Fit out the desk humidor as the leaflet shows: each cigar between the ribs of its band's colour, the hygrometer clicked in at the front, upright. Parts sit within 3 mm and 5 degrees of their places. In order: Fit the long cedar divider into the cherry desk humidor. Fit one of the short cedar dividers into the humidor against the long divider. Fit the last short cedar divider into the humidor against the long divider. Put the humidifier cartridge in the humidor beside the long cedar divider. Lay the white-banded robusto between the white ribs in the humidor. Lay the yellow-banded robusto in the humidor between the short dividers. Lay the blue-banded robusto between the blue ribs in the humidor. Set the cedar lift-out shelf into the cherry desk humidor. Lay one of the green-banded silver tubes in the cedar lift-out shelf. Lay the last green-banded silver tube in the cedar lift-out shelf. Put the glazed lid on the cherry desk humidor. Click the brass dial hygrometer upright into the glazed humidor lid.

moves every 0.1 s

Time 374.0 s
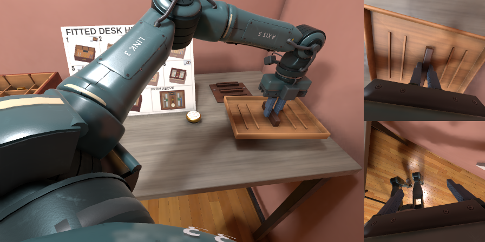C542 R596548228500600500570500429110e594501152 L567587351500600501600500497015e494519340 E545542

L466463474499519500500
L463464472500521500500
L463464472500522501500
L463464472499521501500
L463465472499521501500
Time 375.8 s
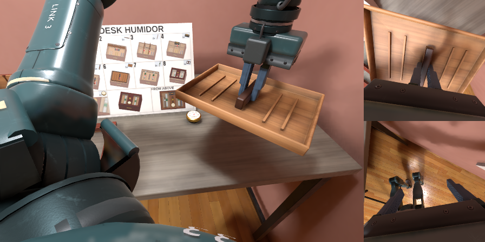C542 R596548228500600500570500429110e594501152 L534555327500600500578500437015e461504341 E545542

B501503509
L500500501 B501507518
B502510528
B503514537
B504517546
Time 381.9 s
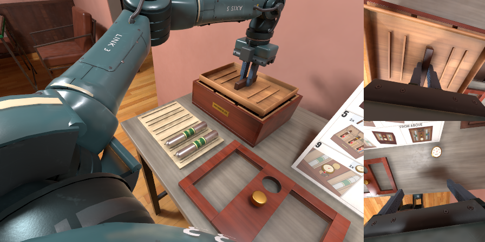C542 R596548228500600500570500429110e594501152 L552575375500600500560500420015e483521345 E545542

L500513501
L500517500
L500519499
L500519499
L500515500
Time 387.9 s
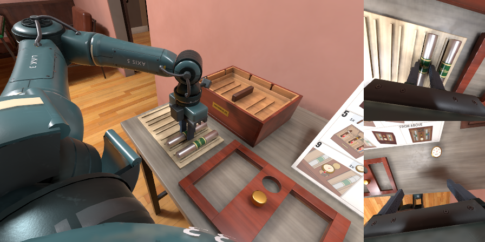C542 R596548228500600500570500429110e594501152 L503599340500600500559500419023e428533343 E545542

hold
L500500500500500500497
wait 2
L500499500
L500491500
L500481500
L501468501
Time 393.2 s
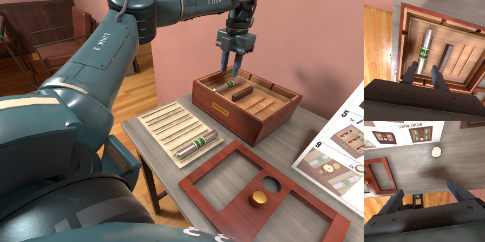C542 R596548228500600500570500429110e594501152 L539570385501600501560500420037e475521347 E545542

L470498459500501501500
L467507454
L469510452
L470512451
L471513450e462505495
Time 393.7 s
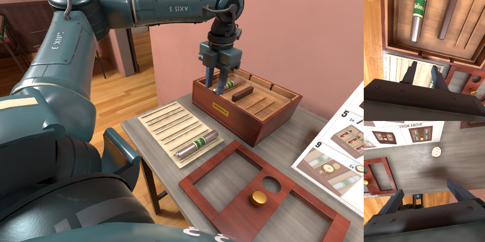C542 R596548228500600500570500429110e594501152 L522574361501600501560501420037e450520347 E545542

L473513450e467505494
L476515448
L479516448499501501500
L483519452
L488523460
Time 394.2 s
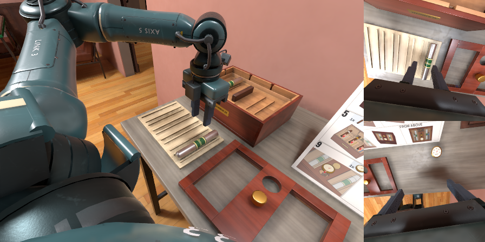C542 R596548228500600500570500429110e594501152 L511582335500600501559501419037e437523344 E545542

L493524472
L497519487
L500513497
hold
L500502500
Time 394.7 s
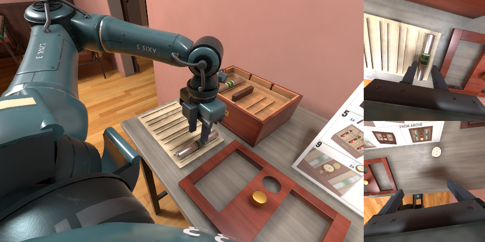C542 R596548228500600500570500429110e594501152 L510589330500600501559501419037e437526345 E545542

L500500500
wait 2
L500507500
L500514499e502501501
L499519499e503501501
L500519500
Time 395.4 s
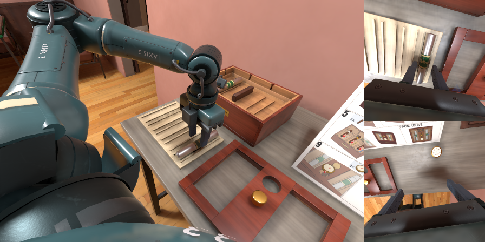C542 R596548228500600500570500429110e594501152 L510594330500600500559501419037e438526345 E545542

L500516500
L500511500
hold
hold
hold
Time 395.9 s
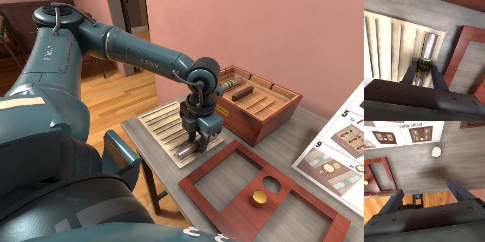C542 R596548228500600500570500429110e594501152 L510599330500600500559500419037e438528346 E545542

L500500500500500500497
hold
L500500500500500500497
hold
L500500500500500500497
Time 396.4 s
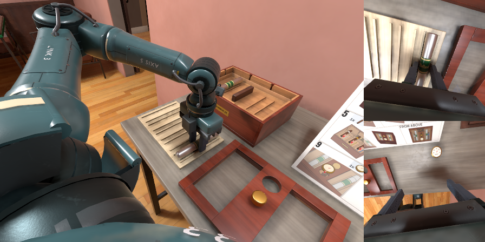C542 R596548228500600500570500429110e594501152 L510599330500600500559500419029e438528346 E545542

hold
L500500500500500500497
hold
L500500500500500500497
hold
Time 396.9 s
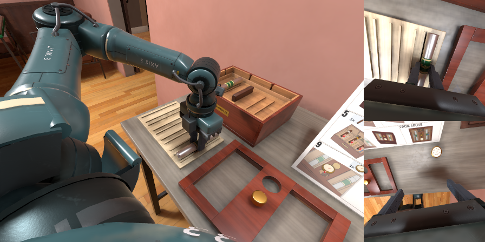C542 R596548228500600500570500429110e594501152 L510599330500600500559500419022e438528346 E545542

L500500500500500500497
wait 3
L500496501
L500487501
L501475501
L503462501
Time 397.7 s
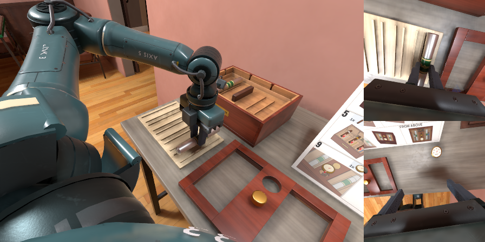C542 R596548228500600500570500429110e594501152 L510592330500600500559500419022e437527345 E545542

L508454504
L516451510
L527457516e523476500
L537468522499499500500e534477501
L544479526e541482502
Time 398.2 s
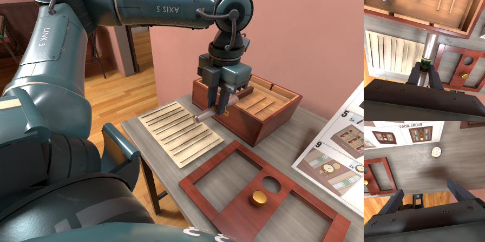C542 R596548228500600500570500429110e594501152 L523571338500600500560500420022e446517345 E545542

L547489529e545489502
L548494530
L549497530
L550498530
L549498530
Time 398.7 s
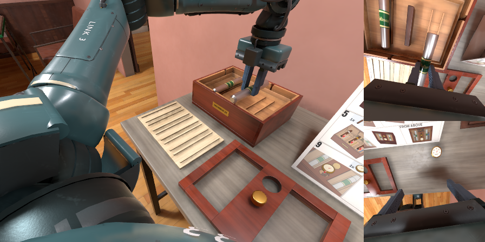C542 R596548228500600500570500429110e594501152 L549568353500600499560499420022e471514345 E545542

L545502528501499500500
L537508523
L525513516
L512515508
L503512503
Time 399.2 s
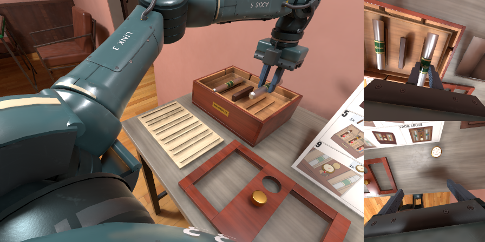C542 R596548228500600500570500429110e594501152 L563572361499600499560500420022e490518341 E545542

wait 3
L500500500
hold
hold
L500509499
L500519499501501499500
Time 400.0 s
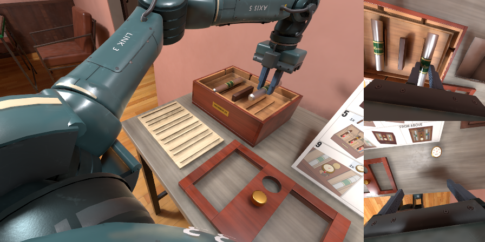C542 R596548228500600500570500429110e594501152 L562574362500600500560500420022e490519342 E545542

L500526499
L500525500500500500500e500507502
L500520500
L500512500
L499506500
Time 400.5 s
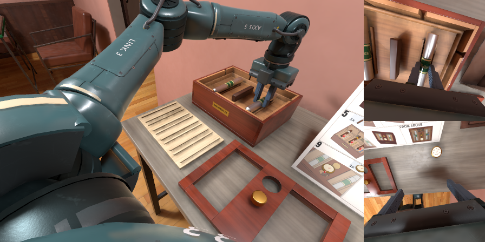C542 R596548228500600500570500429110e594501152 L562585361500600500560500420022e490523343 E545542

hold
hold
L500501500500500500528
hold
hold
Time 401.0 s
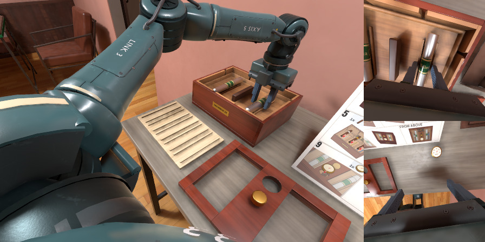C542 R596548228500600500570500429110e594501152 L562586361500600500560500420040e489523343 E545542

hold
hold
hold
L500495500
L500486500
L500473499
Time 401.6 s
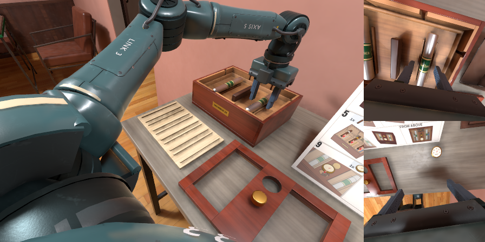C542 R596548228500600500570500429110e594501152 L562583361500600500560500420050e489522343 E545542

L499461496500501500500
L496463485500506500500
L490478467500514500500
L485495454500519500500
L484504448500520500500
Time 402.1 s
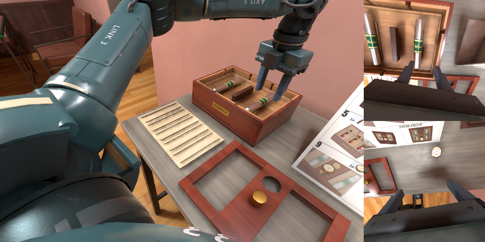C542 R596548228500600500570500429110e594501152 L559570349500600501546500411050e483515343 E545542

L484508447500521501500e485494502
L484510446499521501500e489495501
L484510446499521500500e493496500
L484510447499521500500
L484509447500521500500
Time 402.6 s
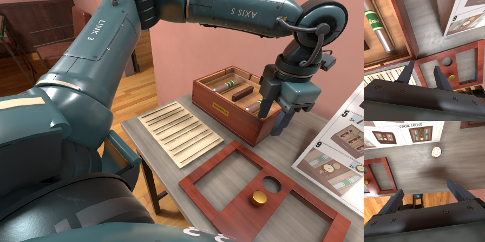C542 R596548228500600500570500429110e594501152 L550575322500600501510501400050e478513343 E545542

L484509447500521500500
L484509447499521500500
L484509447499521501500
L485512452499519501500e517496493
L488517462499515500500
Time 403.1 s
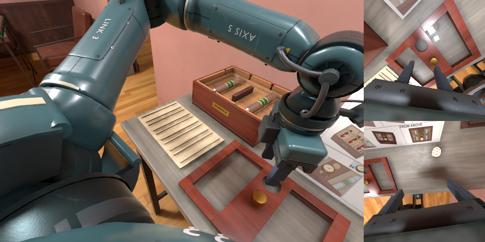C542 R596548228500600500570500429110e594501152 L542579297500600501476501403050e484511341 E545542

L492519476500509500500
L497516489500504500500
L500511497
hold
hold
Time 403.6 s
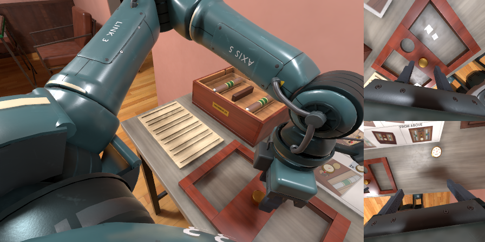C542 R596548228500600500570500429110e594501152 L540586288500600501464501407050e488513340 E545542

hold
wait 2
L499507502
L498515503499500501500
L498521502
L500521501
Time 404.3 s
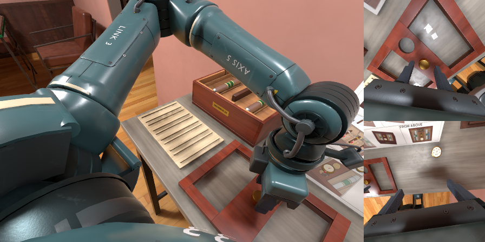C542 R596548228500600500570500429110e594501152 L539591289500600500465499406050e489516341 E545542

L500517500
L500511500
hold
L500502500
hold
hold
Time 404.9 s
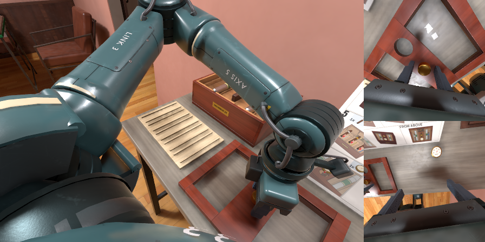C542 R596548228500600500570500429110e594501152 L539597289500600500465499407050e490519342 E545542

L500499500500500500460
L500499500500500500460
L500500500500500500460
L500500500500500500463
hold
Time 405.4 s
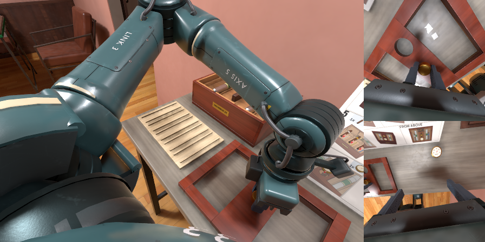C542 R596548228500600500570500429110e594501152 L539597289500600500465500407029e490519342 E545542

hold
L500499500
L500492500
L499482500500499500500
L498468504500494500500
L495458508500486500500e479479499
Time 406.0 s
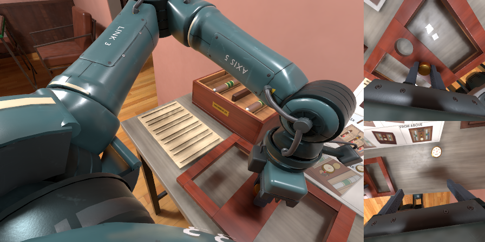C542 R596548228500600500570500429110e594501152 L538588290499600499470499405029e487516341 E545542

L492457513500477499500e472477499
L489463516500471499500e469480499
L488469518500469500500e469485499
L488471519500468500500e471489499
L489472520500468500500e472489498
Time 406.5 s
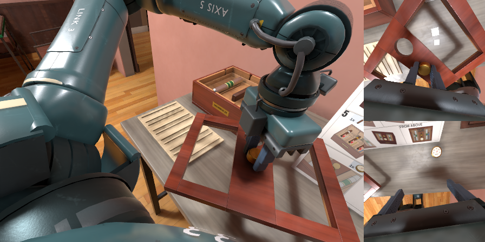C542 R596548228500600500570500429110e594501152 L532571299500600499524499403029e472507341 E545542

L490473521500469500500
L492475522501469500500
L494477522501468500500
L495479524500468500500
L497481526500469500500
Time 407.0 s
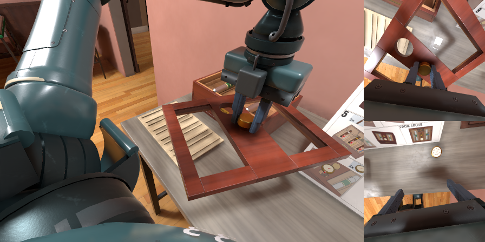C542 R596548228500600500570500429110e594501152 L529559311500600499574500433029e460503340 E545542

L499483527500469500500e488495496
L501485528500468500500e491494495
L503488530500468500500e494495496
L505490531501468500500
L508493533501469500500
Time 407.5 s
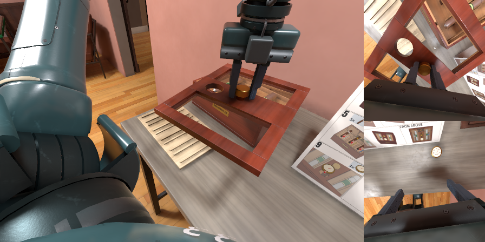C542 R596548228500600500570500429110e594501152 L530553327500600500599500486029e456501338 E545542

L510496535500469500500
L513500538500468500500
L516503540500468500500
L519506542501469500500
L521508543501469500500
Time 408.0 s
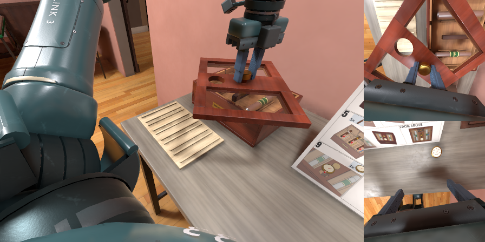C542 R596548228500600500570500429110e594501152 L538555348500600500590500543029e462502339 E545542

L522509544500468500500e528503500
L522510544500468500500e532505500
L523510545501469500500e534513502
L522511543501470500500e535520504
L519514536501474499500e532520503
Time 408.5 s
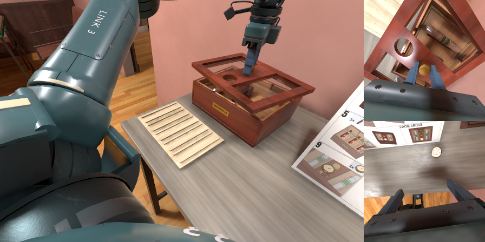C542 R596548228500600500570500429110e594501152 L550562370500600500552500586029e479508340 E545542

L515518527501480499500e526517501
L509517515500489500500e515513500
L503513505e505507501
L500506500
hold
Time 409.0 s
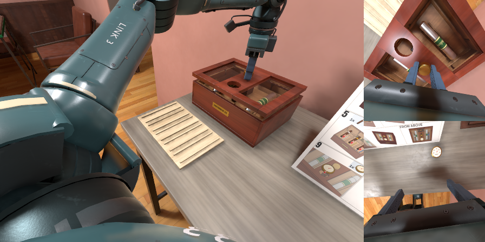C542 R596548228500600500570500429110e594501152 L553569376500600500539500592029e486513341 E545542

hold
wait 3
L502501499501500499500
L503504499
L502507500
L501507500
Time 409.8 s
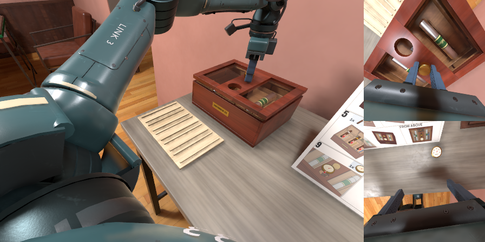C542 R596548228500600500570500429110e594501152 L554571376501600500539499592029e486514341 E545542

L500506500
L500505500
L500503499
hold
hold
L499500501
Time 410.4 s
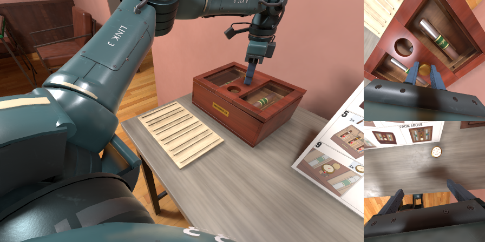C542 R596548228500600500570500429110e595501152 L554573376501600500539499592029e486515342 E545542

L498499502
L498499503
L499498502501500500500
L499499501
L499501501
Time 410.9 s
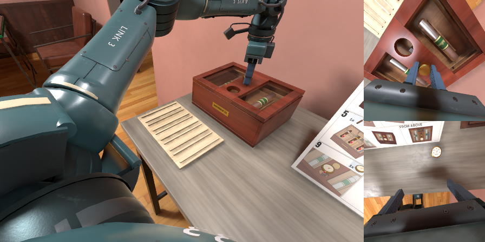C542 R596548228500600500570500429110e594501152 L553573377501600501539499592029e486515342 E545542

hold
L500500500
hold
hold
L500501500501500500540
L500501500501500500540
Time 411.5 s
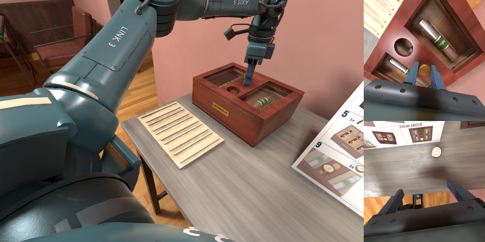C542 R596548228500600500570500429110e594501152 L553574377500600500539499592030e486515342 E545542

L500501500501500499539
hold
L499500500500500500500
hold
L500500500
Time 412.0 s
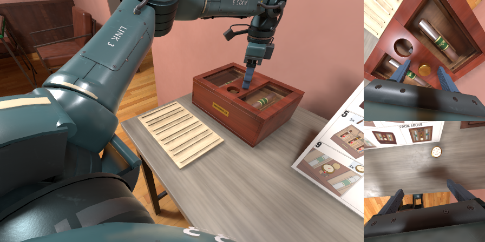C542 R596548228500600500570500429110e594501152 L553574377501600501539499592069e486515342 E545542

hold
L500495500
L501487499
L501476498
L501465496500502500500
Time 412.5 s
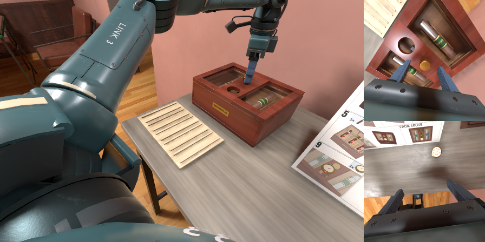C542 R596548228500600500570500429110e594501152 L553567376501600501539499592069e486513341 E545542

L504465486500507500500
L508477469500514500500
L512490456500519501500
L513498452500522500500
L514501451500523500500
